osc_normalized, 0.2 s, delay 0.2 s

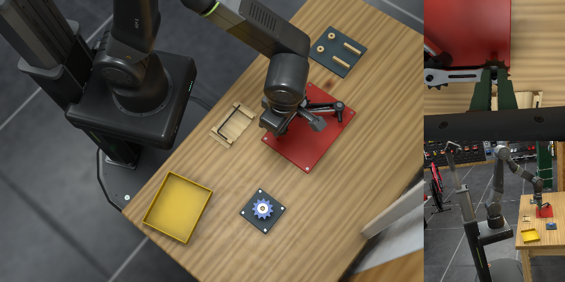R 444 -49 97, 0 0 -100, -35 -94 0, 7. Camera 494 -456 1109, -18 31 -94, 96 28 -9

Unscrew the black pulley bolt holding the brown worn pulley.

[0.000, 0.000, 0.000, -0.001, 0.001, 0.009, 0.60]
